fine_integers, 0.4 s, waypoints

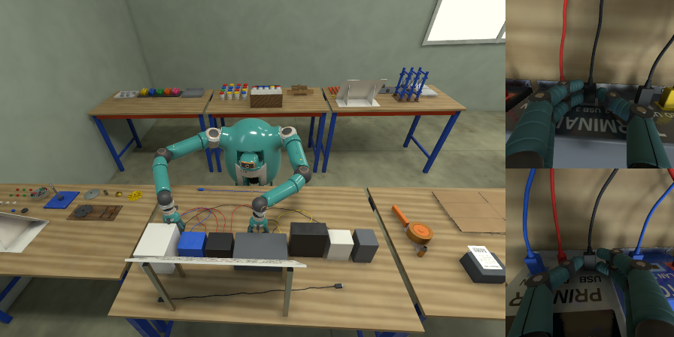R 559 -379 909, 15 6 -99, -5 100 5, 18, tips 0 -18 145, 12 17 146, -12 16 147. L 563 57 909, 1 -6 -100, 3 100 -6, 17, tips 0 18 145, 12 -17 147, -12 -16 146. Base. Camera 1312 119 1966, -78 -7 -63, -6 100 -4
55870,-37858,90862,-722,29857,824,1780,0,-1794,14461,1152,1749,14622,-1152,1645,14670,56250,5727,90893,487,31253,-1013,1730,0,1785,14455,1151,-1705,14676,-1152,-1607,14598,0,0,0

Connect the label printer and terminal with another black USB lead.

53749,-37794,93193,-750,29890,889,2179,0,-1890,14462,1152,1829,14619,-1152,1986,14672,54488,6369,93217,425,31220,-949,1858,0,1827,14445,1152,-1734,14696,-1151,-1874,14584,-6,51,-1
